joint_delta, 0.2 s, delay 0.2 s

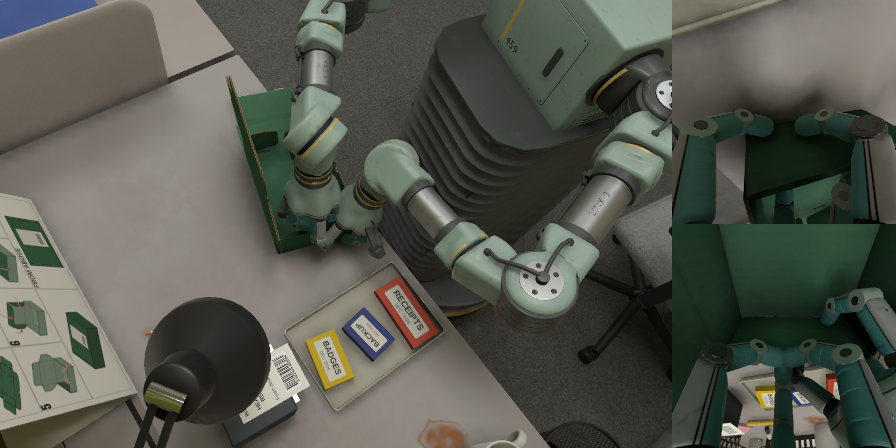R joints 86 -2 -89 64 -119 95 70, 547 108 819, 1 18 -98, -84 54 9, 0, tips 0 -7 131, 5 3 131, -6 2 132. L joints 85 32 -100 113 -143 91 83, 497 116 767, 27 -2 -96, 87 43 24, 25, tips 0 21 133, 18 -10 133, -18 -10 133. Torso joints 260. Base. Camera 763 448 1660, -28 -36 -89, -91 39 13

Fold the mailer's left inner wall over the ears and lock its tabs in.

R535579517610507537577514t500492501i508505501m493505501 L508501502515497517518519t500509500i508496500m492495500 B500500500
